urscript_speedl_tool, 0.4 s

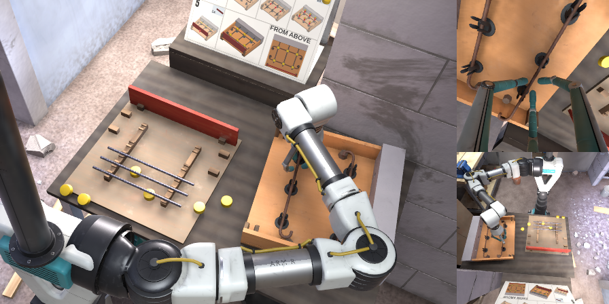R 262 1153 780, 3 99 11, -95 -1 30, 25, tips 0 -19 200, 16 9 199, -16 9 199. Base. Camera 1243, 5 82 57, 100 -6 0

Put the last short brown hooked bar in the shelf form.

speedl(in_tool([-0.001, -0.001, 0.003, 0.00, 0.00, 0.00]), a=5)
rq_move(219)
set_thumb([0.000, 0.000, 0.000])
set_index([0.000, 0.000, 0.000])
set_middle([0.000, 0.000, 0.000])
set_base([0.000, 0.000, 0.000])
